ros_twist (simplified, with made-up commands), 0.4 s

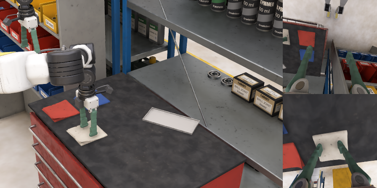R 484 -373 20, 0 0 -100, -1 -100 0, 56. L 434 -2 227, 0 0 -100, 0 100 0, 124. Camera -195 -1588 1043, 52 67 -53, 80 -60 2

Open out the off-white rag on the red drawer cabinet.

right_twist: {linear: {x: -0.014, y: -0.013, z: 0.067}, angular: {x: 0.01, y: -0.01, z: -0.40}}
right_gripper: {position: 0.045}
left_twist: {linear: {x: 0.000, y: 0.000, z: 0.000}, angular: {x: 0.00, y: 0.00, z: 0.00}}
left_gripper: {position: 0.124}
